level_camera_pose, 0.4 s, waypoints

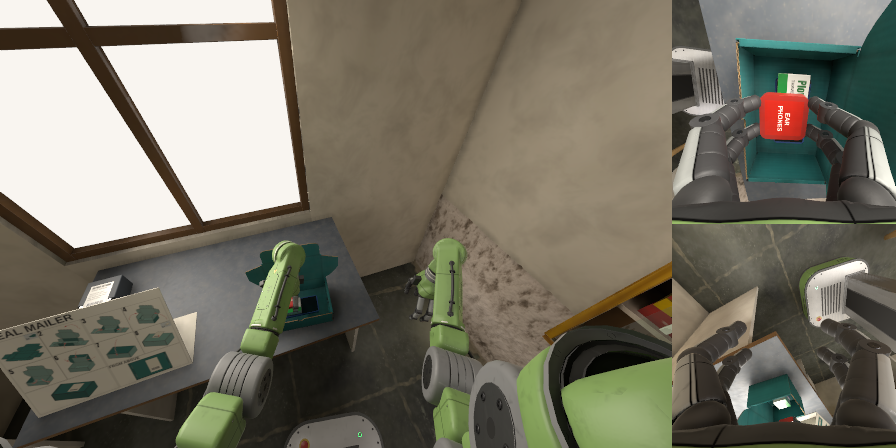R 271 743 353, -18 98 -12, -9 -14 -99, 82, tips 18 -49 147, 18 49 147, -18 49 146, -18 -49 146. L -172 771 384, -14 99 -4, -24 0 97, 51, tips 18 33 146, 18 -33 146, -18 -34 146, -18 32 146. Base. Camera 888, 0 71 71, 100 0 0
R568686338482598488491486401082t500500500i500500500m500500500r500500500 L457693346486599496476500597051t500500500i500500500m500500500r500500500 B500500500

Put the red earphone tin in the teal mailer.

R568686338482598488491486401083r500499500 L477695353486599497479500598036t500486497i500521495m500522495r500478494
